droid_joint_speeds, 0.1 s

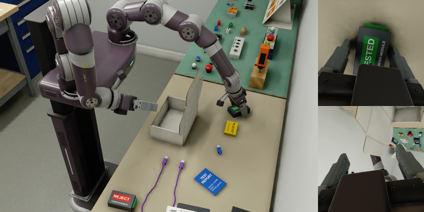R joints 42 -1 47 138 -87 -60 149, 307 -152 287, 59 63 -51, -81 44 -39, 94. L joints 1 72 23 48 141 -24 -103, 614 255 21, 27 26 -93, 69 -72 0, 78. Torso joints 857. Base. Camera 664 -953 1059, -27 70 -66, 94 35 0

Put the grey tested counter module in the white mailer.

[0.00, 0.00, 0.00, 0.00, 0.00, 0.00, 0.00, 0.00, 0.00, 0.00, 0.00, 0.00, 0.00, 0.00, 0.00, 0.44, 0.000, 0.000, 0.000, 0.00]
